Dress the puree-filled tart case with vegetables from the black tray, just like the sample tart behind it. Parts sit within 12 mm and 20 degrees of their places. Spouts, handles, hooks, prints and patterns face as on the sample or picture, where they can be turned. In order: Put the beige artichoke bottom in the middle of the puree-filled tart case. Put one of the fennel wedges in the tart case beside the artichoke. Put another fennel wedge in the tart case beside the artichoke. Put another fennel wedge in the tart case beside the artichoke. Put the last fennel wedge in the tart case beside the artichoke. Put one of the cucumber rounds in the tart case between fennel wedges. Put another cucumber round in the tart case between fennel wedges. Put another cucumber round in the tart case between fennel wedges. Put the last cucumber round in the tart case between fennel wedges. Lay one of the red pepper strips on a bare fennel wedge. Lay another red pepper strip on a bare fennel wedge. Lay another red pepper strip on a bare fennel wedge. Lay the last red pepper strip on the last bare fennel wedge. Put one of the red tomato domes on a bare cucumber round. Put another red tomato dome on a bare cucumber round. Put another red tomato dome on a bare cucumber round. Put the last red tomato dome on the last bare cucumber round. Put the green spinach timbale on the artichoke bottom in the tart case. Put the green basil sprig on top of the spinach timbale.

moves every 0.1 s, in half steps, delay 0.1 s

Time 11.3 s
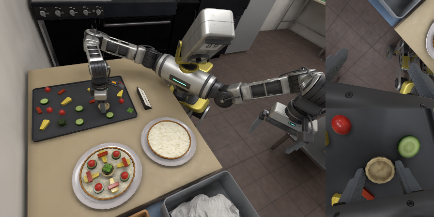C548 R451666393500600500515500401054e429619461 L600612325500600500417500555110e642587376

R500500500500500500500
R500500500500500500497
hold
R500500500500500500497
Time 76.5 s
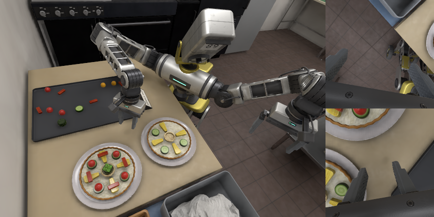C548 R480650359494599486407500536045e450596429 L601612325500600500416500555110e642587376

R402504547507500499500
R403504546507500499500
R402508547506500498500
R402510547506502498500e472522554
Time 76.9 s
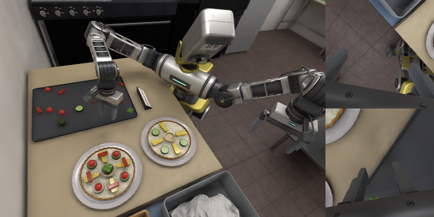C548 R459652370496599490407500536045e440601442 L601612326500600500416500555110e642587376

R403512549507502499500e478520549
R406512546507500499500e480522545
R408516545506500498500e482524538
R420520538506500498500
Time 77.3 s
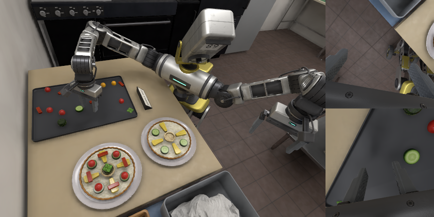C548 R438654380498600495407500536045e434606454 L600612326500600500416500555110e642587376

R437520531507500499500
R458518522506500498500
R475514513504500499500
R487508506
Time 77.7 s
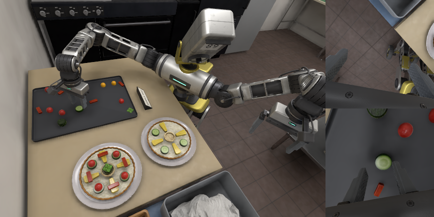C548 R425659387500600499407500536045e432611458 L600612326500600500416500555110e642587376

R496502501
hold
hold
R500514500
R500530500
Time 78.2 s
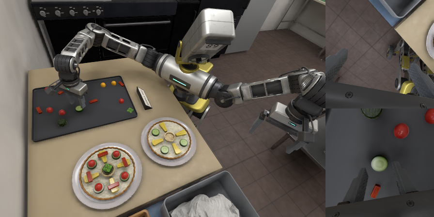C548 R424659387500600500407500536045e432611459 L600612326500600500416500555110e642587376

R500534500
R500526500500502500497
R500516500500500500496
R500508500
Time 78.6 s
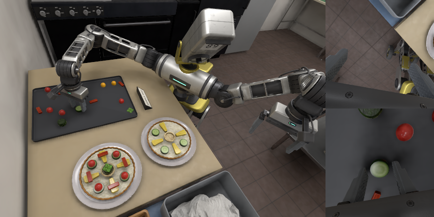C548 R424665387499600500407500537043e431614459 L600612326500600500416500555110e642587376

R500504500500500500497
hold
R500500500500500500497
hold
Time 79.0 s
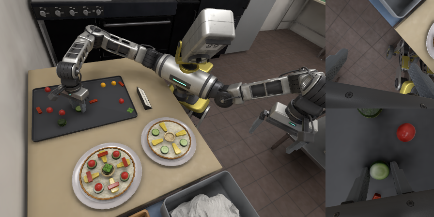C548 R424666387499600500407500536038e431614459 L600612326500600500416500555110e642587376

R500498500500500500497
hold
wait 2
R500486500
R504470499
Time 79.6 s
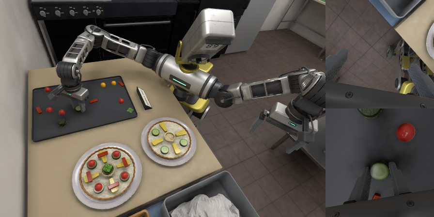C548 R424666387499600500407500536033e431614459 L600612326500600500416500555110e642587376

R520456496
R539450494
R571460488e514470489
R594476485e516468482
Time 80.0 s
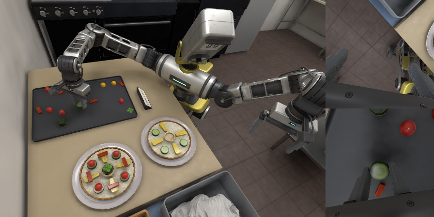C548 R429658386499600500407500536033e432611458 L600612326500600500416500555110e642587376

R607484482
R610486482
R608490483
R608492483
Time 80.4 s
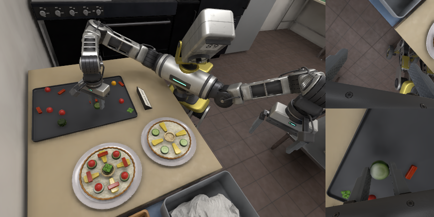C548 R451653382499600500407499536033e435604453 L600612326500600500416500555110e642587376

R610494482e530468455
R608494483e536466452
R608496483e539470450
R608498480e544474446
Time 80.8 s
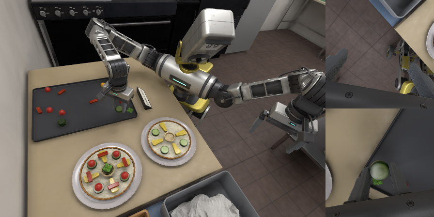C548 R474652379499600500407499536033e442598443 L600612326500600500416500555110e642587376

R608500480e549474444
R608500483
R608502483
R607506482
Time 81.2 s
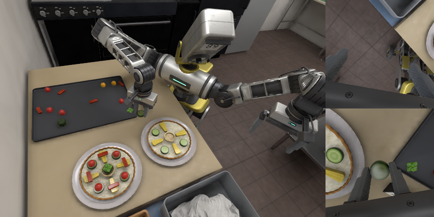C548 R498652375499600500407499536033e453592430 L600612326500600500416500555110e642587376

R607510482
R603512483
R589514486
R571516488
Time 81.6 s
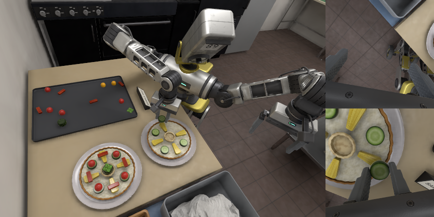C548 R521653371499600500407499536033e468589418 L600612326500600500416500555110e642587376

R550516492
R530514496
R513508497
hold
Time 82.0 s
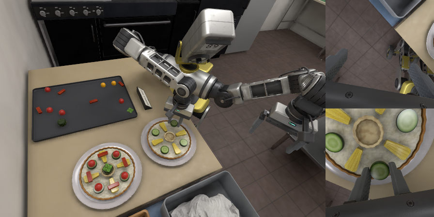C548 R533657369499600500407499536033e477590412 L601612325500600500416500555110e642587376

hold
hold
R498512501499500498500
R497522503
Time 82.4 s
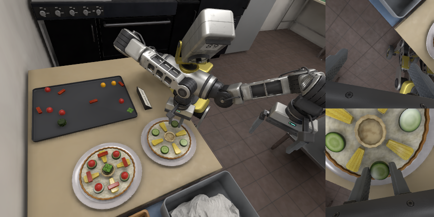C548 R534657369500600500407500536033e477590411 L601612326500600500416500555110e642587376

R497524503
R500518500
R500512500
R500508500500500500509
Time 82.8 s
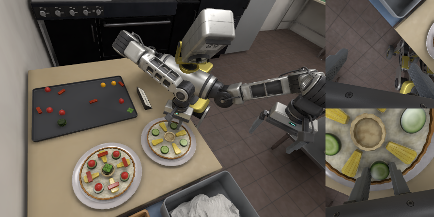C548 R533662369500600499407500536033e476592411 L600612326500600500416500555110e642587376

hold
hold
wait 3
R500484500
R496470501
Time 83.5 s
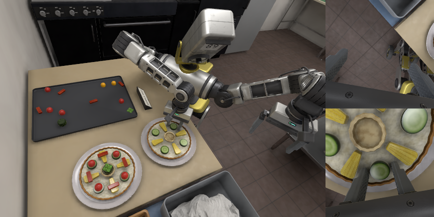C548 R533663369500600499407500536042e476592410 L600612326500600500416500555110e642587376

R479456507499504498500
R459452513499508498481e469478538
R428464523500512500500e450480552
R405480532501516502500
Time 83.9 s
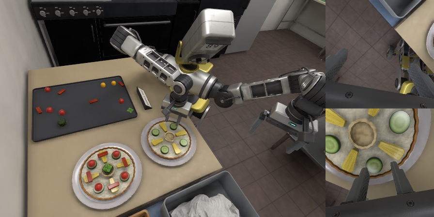C548 R529654370501600499408501539024e472589415 L600612325500600500416500555110e642587376

R393490537501518502500
R392496535500518500500
R393498534500516500500
R392500535501516502500
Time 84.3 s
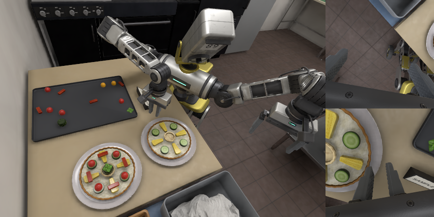C548 R507651378501600499414501551023e456589430 L600612326500600500416500555110e642587376

R393500537503518500500
R394502535501518502500e452524576
R394506535501518502500e459526576
R394506535501516502500e462532570
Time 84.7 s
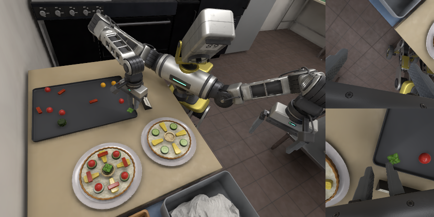C548 R483651386501600499421501561023e443594446 L600612326500600500416500555110e642587376

R393508534500516500500e465538568
R393512534500518500500e471538565
R394514535501518502500
R397516533501518502500
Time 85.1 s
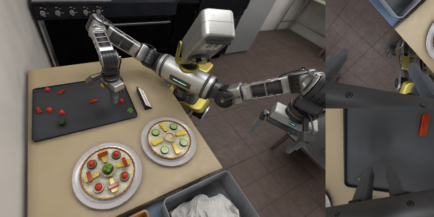C548 R460653393501600499430501571023e436602462 L600612326500600500416500555110e642587376

R412520529501518502500
R430522522501516502500
R452518514501512502500
R471516509501510502500
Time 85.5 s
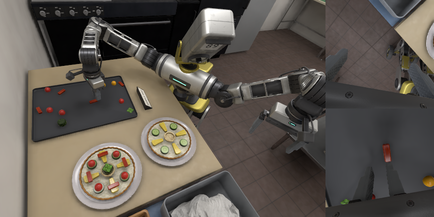C548 R441657400501600500440501580023e432610471 L600612326500600500416500555110e642587376

R485508504
R496502501498502501500
hold
hold
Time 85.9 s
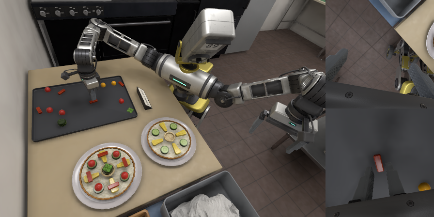C548 R437660401500600500443500582023e432612473 L600612326500600500416500555110e642587376

hold
hold
R502514499
R503528497
R503532500502498499500
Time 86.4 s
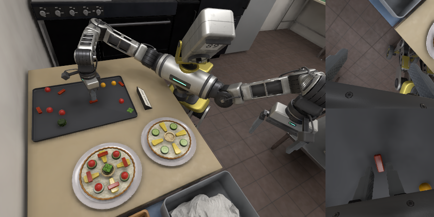C548 R437661401500600499443500582023e432612473 L601612326500600500416500555110e642587376

R501526502500498500497e500502500
R500516500500500500500
R499506498500500500497
R500504500
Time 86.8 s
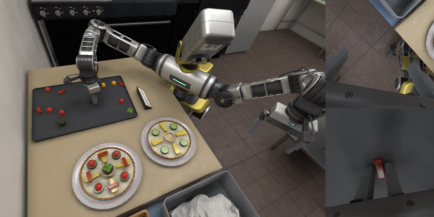C548 R437666401500600500443500582020e432613473 L600612326500600500416500555110e642587376

R500502500500500500497
hold
R500500500500500500497
hold
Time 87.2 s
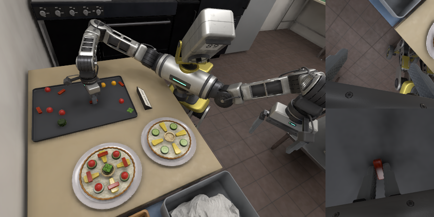C548 R437667401500600500443500582013e431613473 L600612326500600500416500555110e642587376

hold
R500488500500500500496
R503472497500500500509
R514458491500500500497
R527450483
